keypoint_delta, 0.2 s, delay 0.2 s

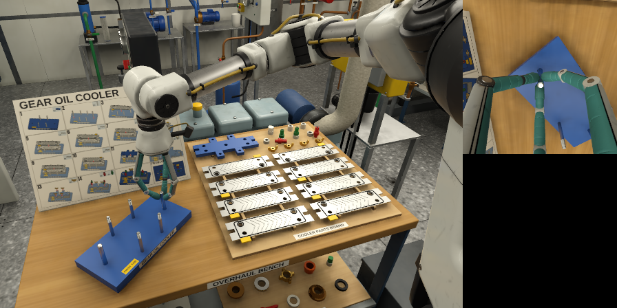R -172 558 635, 1 100 0, -15 1 -99, 6, tips 0 -7 199, 8 4 199, -10 6 199. Base. Camera 1483, 0 56 83, 100 -1 0

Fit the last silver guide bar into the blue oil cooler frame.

R517471507500500507500500494t500496500i503502500m497501500 B500500500
